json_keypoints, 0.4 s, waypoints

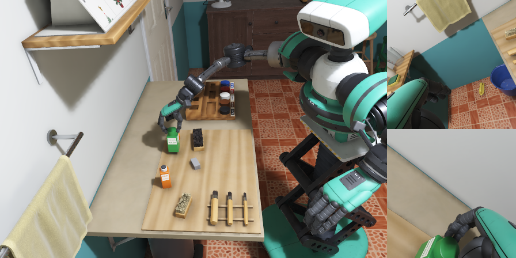R 592 -240 125, 2 2 -100, 94 -34 1, 31, tips 15 23 124, 24 69 125, 7 69 125, -10 42 56, -22 42 51. L 336 419 263, 0 -1 -100, -100 2 0, 96, tips 15 12 123, 21 -106 124, 4 -106 126, -12 -107 122, -28 -104 102. Base. Camera 718 800 857, -17 -80 -58, -96 26 -8
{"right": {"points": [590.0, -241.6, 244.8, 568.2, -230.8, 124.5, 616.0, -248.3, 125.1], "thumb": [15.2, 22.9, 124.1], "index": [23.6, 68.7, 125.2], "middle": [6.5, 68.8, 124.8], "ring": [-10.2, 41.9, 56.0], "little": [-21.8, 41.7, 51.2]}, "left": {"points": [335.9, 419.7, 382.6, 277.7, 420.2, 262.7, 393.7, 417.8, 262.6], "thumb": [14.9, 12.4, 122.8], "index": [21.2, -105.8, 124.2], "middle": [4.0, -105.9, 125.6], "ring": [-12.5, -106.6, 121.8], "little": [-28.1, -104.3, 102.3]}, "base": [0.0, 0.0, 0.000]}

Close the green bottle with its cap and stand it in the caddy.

{"right": {"points": [514.2, -380.2, 286.1, 495.9, -365.3, 167.1, 529.9, -377.7, 165.8], "thumb": [18.2, 49.7, 115.5], "index": [21.7, 55.0, 121.3], "middle": [6.1, 56.3, 120.1], "ring": [-10.0, 41.7, 56.5], "little": [-21.4, 41.7, 51.1]}, "left": {"points": [334.0, 419.3, 383.2, 276.0, 419.9, 263.1, 392.0, 417.4, 263.2], "thumb": [15.0, 11.8, 123.2], "index": [21.2, -105.4, 124.0], "middle": [4.1, -105.6, 125.6], "ring": [-12.4, -106.7, 121.8], "little": [-28.2, -104.3, 102.3]}, "base": [-0.1, -0.1, 0.000]}
